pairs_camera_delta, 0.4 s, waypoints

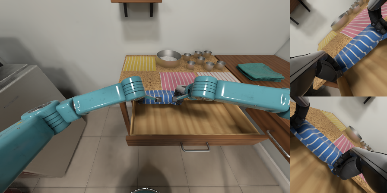R 174 29 542, 0 67 74, 0 -74 67, 0, tips 18 43 122, 24 57 125, 4 56 125. L -23 29 541, 0 67 74, 1 74 -67, 0, tips 16 -47 122, 17 -60 125, 4 -52 122. Base. Head 0 47. Camera 1204, 0 -68 -73

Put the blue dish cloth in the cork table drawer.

R: position x=+0 y=+87 z=+8 rotation rx=-0.1 ry=+0.0 rz=-0.1 thumb thumb_x=+1 thumb_y=+27 thumb_z=-14 index index_x=-4 index_y=-21 index_z=-10 middle middle_x=+1 middle_y=-9 middle_z=-4 | L: position x=+0 y=+86 z=+8 rotation rx=-0.2 ry=+0.0 rz=+0.0 thumb thumb_x=+3 thumb_y=-24 thumb_z=-13 index index_x=+3 index_y=+22 index_z=-10 middle middle_x=+1 middle_y=+3 middle_z=-2 | head pan=+0.0 tilt=+0.2
